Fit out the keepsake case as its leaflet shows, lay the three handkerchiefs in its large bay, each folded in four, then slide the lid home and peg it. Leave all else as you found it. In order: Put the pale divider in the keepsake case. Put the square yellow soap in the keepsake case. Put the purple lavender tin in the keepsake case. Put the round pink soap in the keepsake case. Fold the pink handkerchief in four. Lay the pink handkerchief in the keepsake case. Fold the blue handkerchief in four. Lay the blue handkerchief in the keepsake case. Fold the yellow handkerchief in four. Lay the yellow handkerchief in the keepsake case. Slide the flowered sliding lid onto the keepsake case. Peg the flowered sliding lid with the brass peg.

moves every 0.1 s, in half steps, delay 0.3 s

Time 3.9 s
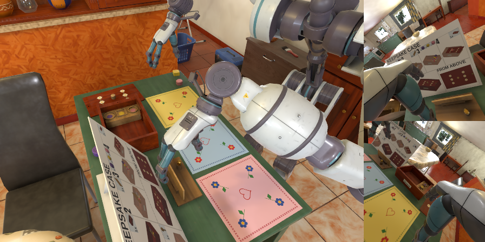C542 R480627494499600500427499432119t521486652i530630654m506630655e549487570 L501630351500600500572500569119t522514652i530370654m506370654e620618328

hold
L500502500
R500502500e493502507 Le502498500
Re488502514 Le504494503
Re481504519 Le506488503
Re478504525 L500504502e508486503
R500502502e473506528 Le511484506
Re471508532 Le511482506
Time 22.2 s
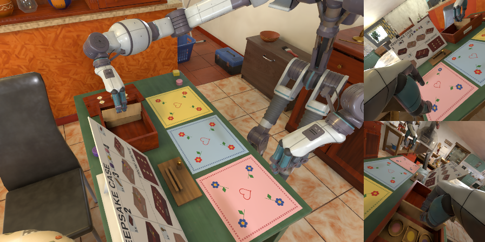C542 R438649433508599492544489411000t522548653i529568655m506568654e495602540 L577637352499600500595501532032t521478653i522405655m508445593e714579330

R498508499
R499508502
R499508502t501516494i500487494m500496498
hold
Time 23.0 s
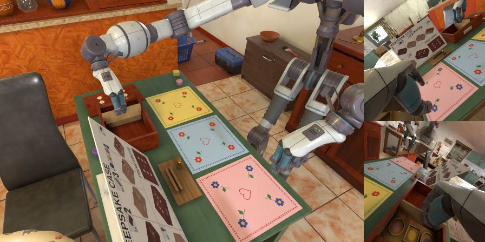C542 R438651433511599495543490410000t522548653i530567654m506568654e495602536 L577637351499600500595501532032t521478653i522405655m508445593e714579330

R501538498501500503500e504506502
R501540498501500503500e506506502
R500532500501500503500
R500522500
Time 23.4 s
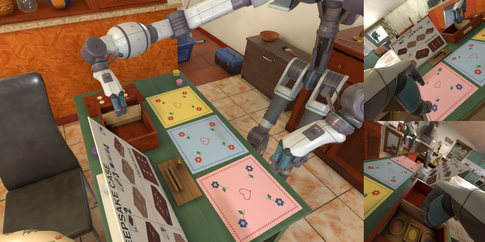C542 R438653433511599495543491410000t522548653i530567654m506568654e495603536 L577637351499600500595501532032t521478653i522405655m508445593e714579330

R500510500
hold
hold
Rt500508498i500494498m500498499
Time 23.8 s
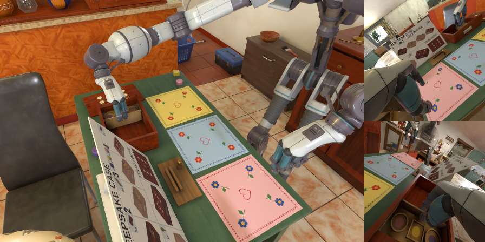C542 R438660433509599496543492410000t522548653i530567654m506568654e496604536 L577637351499600500595501532032t521478653i522405655m508445593e714579330

Rt501500500i500499500m500499500
Rt500499500i500501500m500501500
R500502500
Rt500500499i500501500m500501500
Rt500499500i500501500m500502500
Rt500495500i500505500m500505500
Rt500494500i500506500m500505500
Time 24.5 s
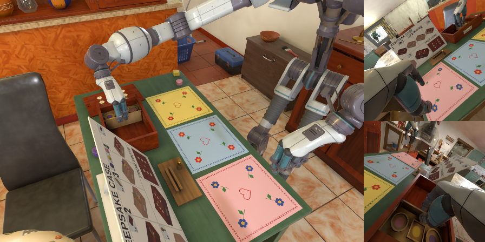C542 R438660433509599496543492410003t522546653i530569655m505569654e496604536 L577637351499600500595501532032t521478653i522405655m508445593e714579330

Rt500497500i500504500
hold
R500496500t500499501
R500488500
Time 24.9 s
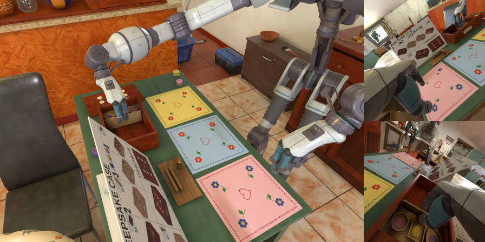C542 R438660433509599496543492410011t522542653i530573655m505574654e496604536 L577637351499600500595501532032t521478653i522405655m508445593e714579330

R500470500
R500452500
R500438500
R500436500
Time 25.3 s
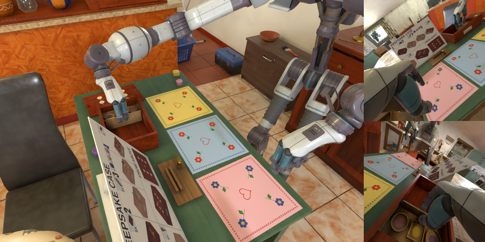C542 R438659433509599496543492410014t522541653i530575655m505575654e496604536 L577637351499600500595501532032t521478653i522405655m508445593e714579330

R500444500
R500462500
R500480500
R500492500
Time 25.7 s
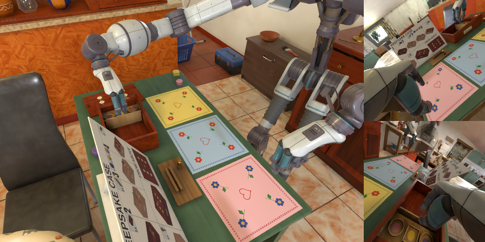C542 R438648433509600496543492410014t522540654i530575655m505575654e494600538 L577637351499600500595501532032t521478653i522405655m508445593e714579330

hold
hold
Ri500501500
Rt499495501i499508502m501497497
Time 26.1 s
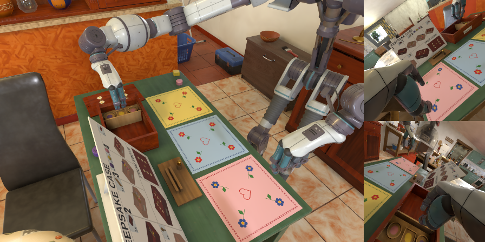C542 R438643433509600496543492410014t522540654i530575655m505575654e493599538 L577637351499600500595501532032t521478653i522405655m508445593e714579330

Rt499478503i497526504m501484482
Rt500461501i495539501m502479461
Rt501456498i493543496m502487451
Rt501467495i495529494m501497462
Ri497514496m501500480
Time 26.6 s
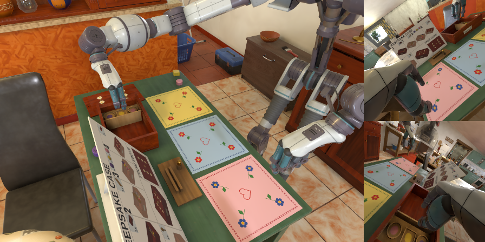C542 R438643433509600496543492410031t521527656i528593658m506563642e493599538 L577637351499600500595501532032t521478653i522405655m508445593e714579330

Rm501500492
hold
hold
Rt500499500
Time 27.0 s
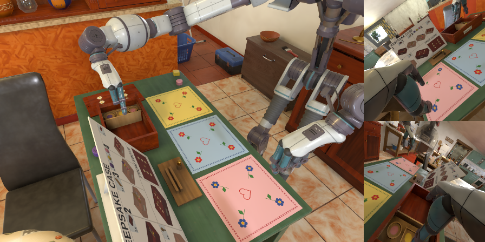C542 R438643433509600496543492410082t522488652i522626654m508554595e493599538 L577637351499600500595501532032t521478653i522405655m508445593e714579330

hold
hold
hold
hold
hold
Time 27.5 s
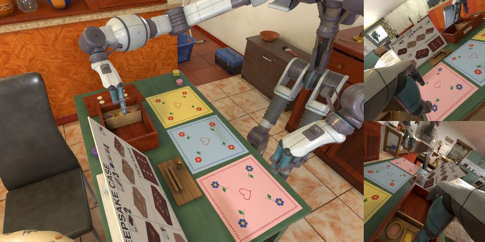C542 R438643433509600496543492410085t522486652i522627654m509555593e493599538 L577637351499600500595501532032t521478653i522405655m508445593e714579330

hold
R506500511t500508502i500497501
R513500525500502500500t500512502i500493501
R524500551500504500500t500514501i500490501
R535500573499504502500t500512500i500490500e522482593
R546502597501506503500t499509500i499491500
R553502613501506503500t499509500i499490500
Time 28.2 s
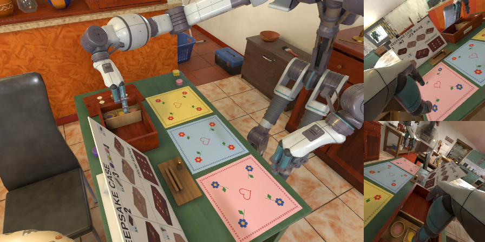C542 R440643436509600496542493410072t522496654i522621655m509555593e494599541 L577637351499600500595501532032t521478653i522405655m508445593e714579330

R558504617502506501500t500510500i500490500
R555502614500506500500t500510500i500490500
R550502603500506500500t500509500i500490500 L500500500
R545502594500506500500t500500499i500499500e532394595
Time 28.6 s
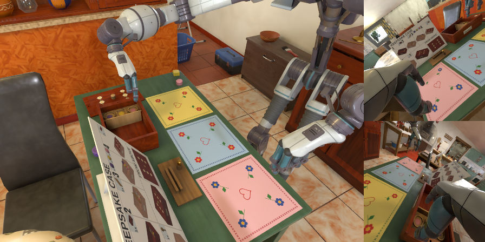C542 R449643456506600496539494408053t521508654i521608655m509555593e500593563 L577637352499600500595501532032t521478653i522405655m508445593e714579330

R540502586t501506499i501493499m500500497e524376577
R536502580501504498500t500499500i500497500m499500500
R534502575502504501500t500503500
R535502573502504501500t500505500i500495500m500499500e508332518 Le500502500
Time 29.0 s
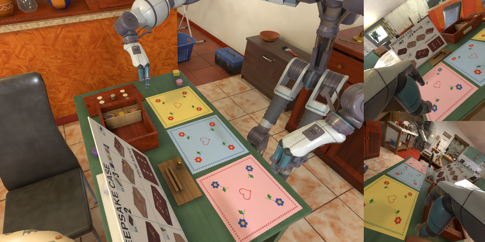C542 R458644476504600497535495406041t521516653i521600655m509555593e508576587 L577637352499600500595501532032t521478653i522405655m508445593e715579330

R538500581502504501500t500502500i500500499m500500501e511332505
R542502593500506500500i500501500
R545502605502508501500m500500501
R551502616502508501500
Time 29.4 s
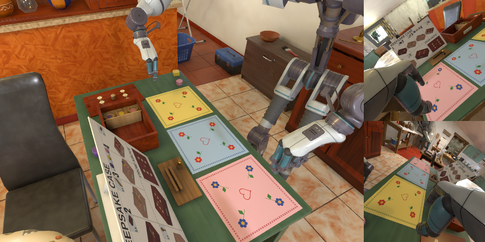C542 R466644491503600498533497406033t522521653i522594655m508554592e511545596 L577637352499600500595501532032t521478653i522405655m508445593e714579330

R554502622501508503500
R556502621501508503500e559426524
R556512616502506501500e554444522
R553530608504506502500
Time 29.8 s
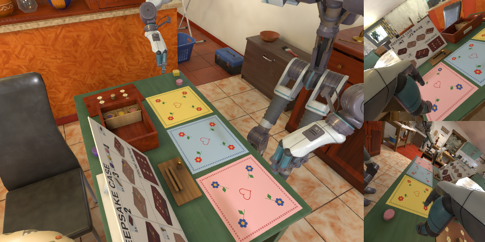C542 R475644512502600498528498404035t521520653i522596655m508554593e518518598 L577637351499600500595501532032t521478653i522405655m508445593e715579330

R542554591
R530568569502504501500e518538529
R520570545e511554531
R513552527e511550526
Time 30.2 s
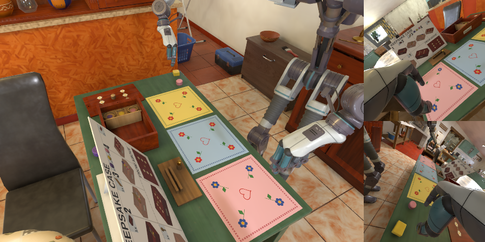C542 R486648535500600499524499403035t521520653i522596655m508554593e529506603 L577637352499600500595501532032t521478653i522405655m508445593e714579330

R507530514e508530516
hold
hold
hold
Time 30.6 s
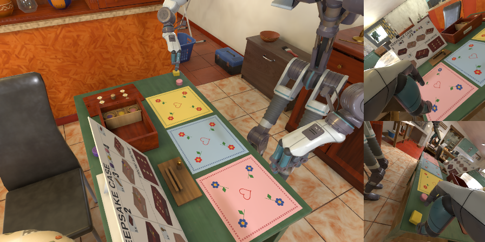C542 R489660543499600499522499403035t522520653i522596655m508554593e533515609 L577637352499600500595501532032t521478653i522405655m508445593e715579330

hold
R500508500t500502500i500498500
R502518501501500498500t500505500i500495500e497518503
R503532499t500509500i501492500e495536507
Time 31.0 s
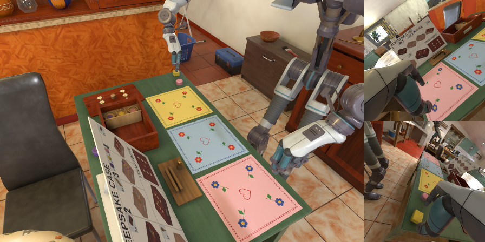C542 R490661543499600499522499403035t522520653i522596655m508554593e533516610 L577637351499600500595501532032t521478653i522405655m508445593e714579330

R501540498499500497500t500510500i501490500e494544508
R503538499t500511500i501489500e495538507
R502526501t500509500i500494500e497526503
R503512499t500499500e499512502
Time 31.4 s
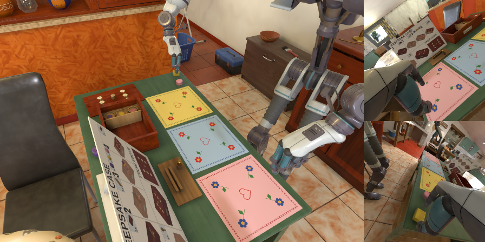C542 R490665543500600500523499403026t522526653i522590655m508554593e533520610 L577637351499600500595501532032t521478653i522405655m508445593e714579330

Rt500500499i500495499m500500499
Rt500504498i501492498m500500496
Rt501509498i502491498
R498500499i501492498m500500496
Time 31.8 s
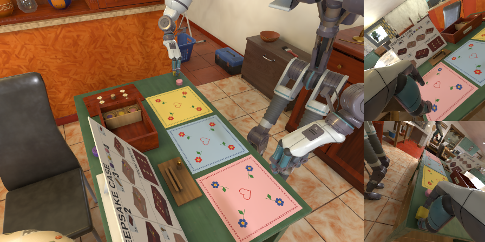C542 R490670543501600499523499403018t521531654i523584655m508554593e532526611 L577637352499600500595501532032t521478653i522405655m508445593e714579330

Rt501510498i501492498m500500496
R500500500m500500496
Rm500500496
Rm500500496
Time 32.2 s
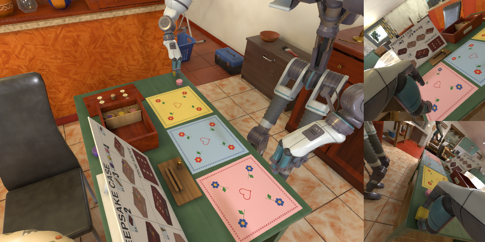C542 R490670543501600499523499403017t521531653i523582655m509554588e532526611 L577637352499600500595501532032t521478653i522405655m508445593e714579330

hold
Ri501491498m500500496
R499494497
R496482494e512498507
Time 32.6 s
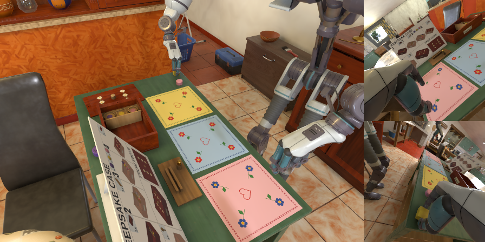C542 R491670543501600499523499403016t521532653i523582655m509554583e532526611 L577637352499600500595501532032t521478653i522405655m508445593e714579330

R492458488m500501498e524492514
R489430480500502500500e530472512
R483404469500504500500
R477390456501506498500
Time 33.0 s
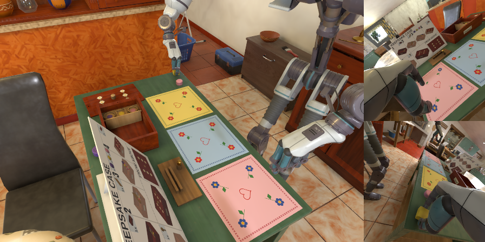C542 R490666542501600499523499403017t521532653i523582655m509555580e534525613 L577637352499600500595501532032t521478653i522405655m508445593e714579330

R463400433498510499500
R449432410498516499500
R437468392498522499500
R429488384500524500500
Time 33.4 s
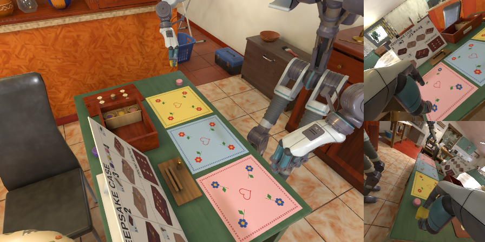C542 R486648536501600500519500402017t521532653i523582655m509555579e538518614 L577637352499600500595501532032t521478653i522405655m508445593e714579330

R429498380500526500500
R431500378500526500500
R434500377497526501500
R433500379497528503500
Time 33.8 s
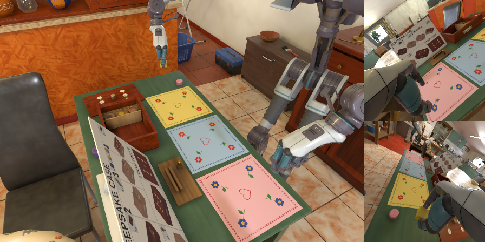C542 R473641514501600500505500400017t521532653i523582655m509555579e531520609 L577637352499600500595501532032t521478653i522405655m508445593e714579330

R437500385498534504500
R442502398499540502500
R448502407499542502500
R453502414499546502500
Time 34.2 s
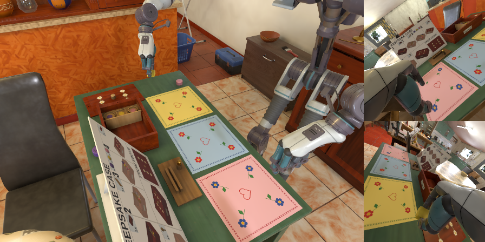C542 R459641487502600499482500402017t521532653i523582655m509555579e515538599 L577637352499600500595501532032t521478653i522405655m508445593e714579330

R455500416501552503500
R453500416501558503500
R446502404500566504500
R441504398500570504500
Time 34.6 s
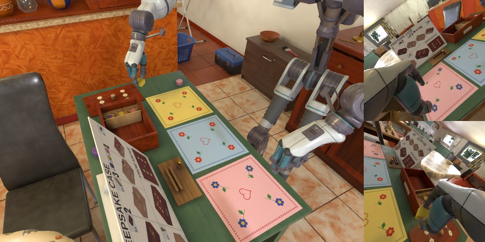C542 R450642472502600499456500410017t521532653i523582655m509555579e510552595 L577637352499600500595501532032t521478653i522405655m508445593e714579330

R440510395500572504500
R449524410503562503500
R470554442503538503500
R487568473503518503500
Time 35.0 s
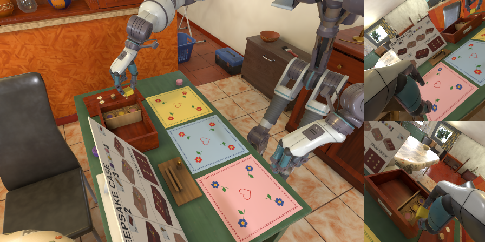C542 R439642453502600498421500439017t521532653i523582655m509555579e503576581 L577637352499600500595501532032t521478653i522405655m508445593e714579330

R498562495
R502540501
R501520503
hold
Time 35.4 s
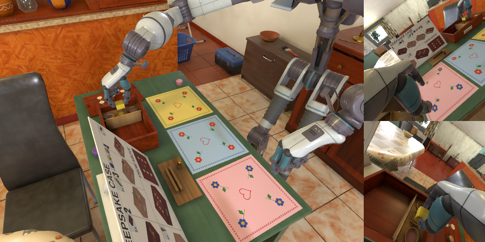C542 R433653443501600499408501461017t521532653i523582655m509555579e501596562 L577637351499600500595501532032t521478653i522405655m508445593e714579330

hold
hold
R499508502500500504500
R497514503501500507500e501498503
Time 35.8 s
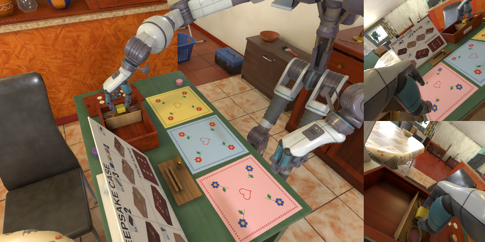C542 R433655443500600499408500460017t521532653i523582655m509555578e501596563 L577637352499600500595501532032t521478653i522405655m508445593e714579330

hold
hold
hold
hold
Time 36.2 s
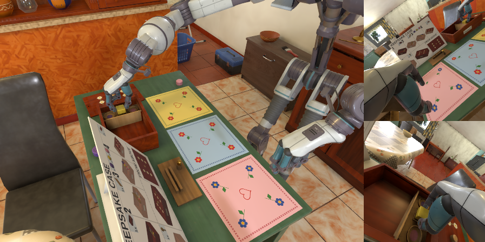C542 R433657444497600500408497460017t521532653i523582655m509555579e501597563 L577637352499600500595501532032t521478653i522405655m508445593e714579330

hold
R501504503497498501500
R501510503
R501512503
R500510500
hold
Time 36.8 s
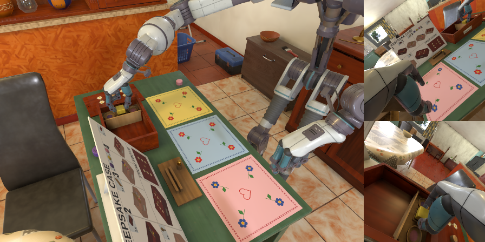C542 R432657444497600499408497460017t521532653i523582655m509555578e501596563 L577637352499600500595501532032t521478653i522405655m508445593e714579330

hold
Rt502508499
hold
hold
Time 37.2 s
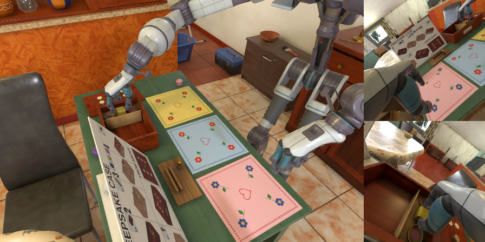C542 R433659444497600498409496460017t521532653i523582655m509555578e502597564 L577637352499600500595501532032t521478653i522405655m508445593e714579330

Rt501504499i501496499
Rt499500500i500499500
Rt500499500i500501500
hold
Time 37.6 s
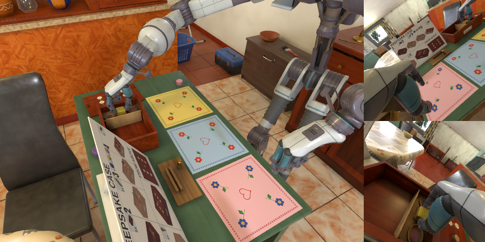C542 R433659444497600499409496460017t522532653i523582655m509555578e502597564 L577637352499600500595501532032t521478653i522405655m508445593e714579330

Rt500498500
Rt500497500i500501500
Rt500493500i499505500m500500501
Rt500488500i499510499m500499507
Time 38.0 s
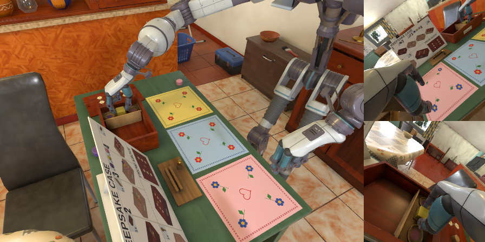C542 R433659444497600499409496460018t522532653i523585655m509555578e502597564 L577637352499600500595501532032t521478653i522405655m508445593e714579330

Rt500482500i499512499
Rt499480501i499509500m500500507
R500502500t500490500m500500507
Rt500501500m500500507
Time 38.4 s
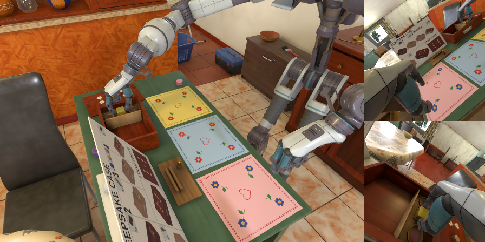C542 R432659444496600498409496460023t522529652i522590655m509555581e502597564 L577637352499600500595501532032t521478653i522405655m508445593e714579330

R500494500t500505500
R500482500
R501458498
R502434496500496500500t500501500
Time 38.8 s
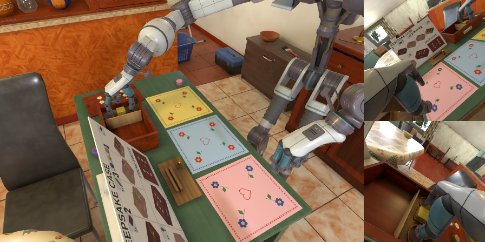C542 R433659444497600499409496460043t521513653i521599655m509554591e502597564 L577637352499600500595501532032t521478653i522405655m508445593e714579330

R498426480500482500500
R488442450502458501500
R480468423502438501500
R474490411504428502500
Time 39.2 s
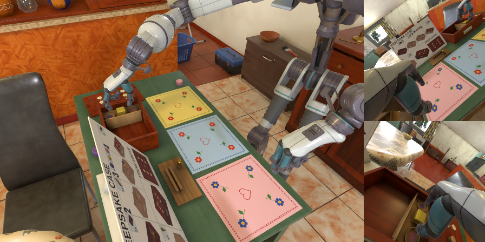C542 R433652443496600498409496459039t521517653i521599655m509554593e501594564 L577637352499600500595501532032t521478653i522405655m508445593e714579330

R471500408504426502500
R471504408502426501500
R471504408502426501500
R471506408502426501500
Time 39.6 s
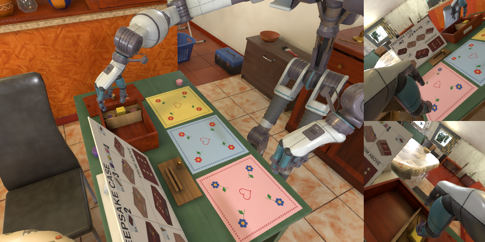C542 R430644431496600499430497428039t521517653i521599655m509554593e496593556 L577637352499600500595501532032t521478653i522405655m508445593e714579330

R472512406502426501500
R473528409503428503500
R479550424503440503500
R486570449501460503500
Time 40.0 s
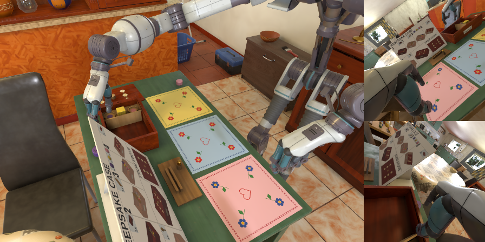C542 R424645410496600500482499402039t521517653i521599655m509554593e490595526 L577637352499600500595501532032t521478653i522405655m508445593e714579330

R491570475501478503500
R496554490501488503500
R497528497e502498479
Re499496493
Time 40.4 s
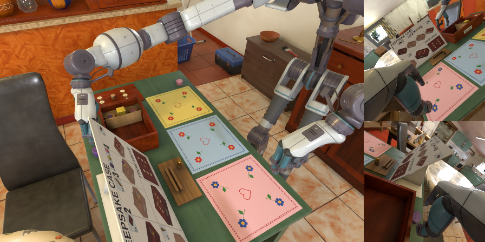C542 R421654397496600499517500401039t521517653i521599655m509554593e490596505 L577637351499600500595501532032t521478653i522405655m508445593e714579330

hold
hold
hold
R502506496t500501500i500498500
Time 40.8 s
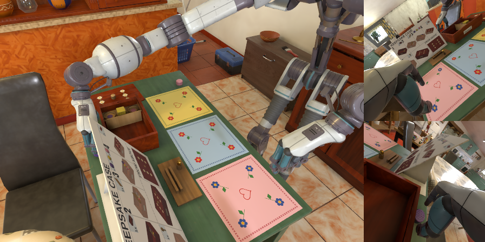C542 R420661395495600499522500403039t521517653i521599655m509554593e491596499 L577637351499600500595501532032t521478653i522405655m508445593e714579330

R502516494498500499500t500505500i500495500
R505532493t500508500i501491500
R504540495t500511500i501490500
R503538497t500510500i501489500
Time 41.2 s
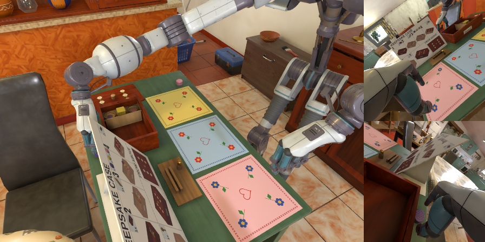C542 R420661395495600500522501402039t521517653i521598655m509554593e491597499 L577637352499600500595501532032t521478653i522405655m508445593e714579330

R500526500t500509500i501495500
R499512502t500498500i500499500
R500506500t501500500i501495499m500500499
Rt501504499i501491498m500500496
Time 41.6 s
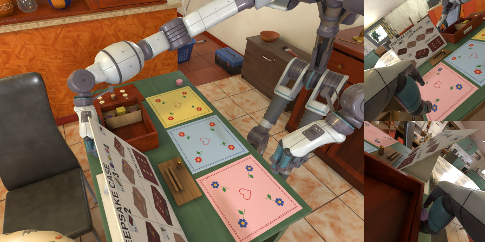C542 R421668394496600499522500403023t521528653i522588655m509554593e493599497 L577637351499600500595501532032t521478653i522405655m508445593e714579330

Rt501508498i501491498
Rm500500496
Rt501510498i501491498m500500496
Rm500500496
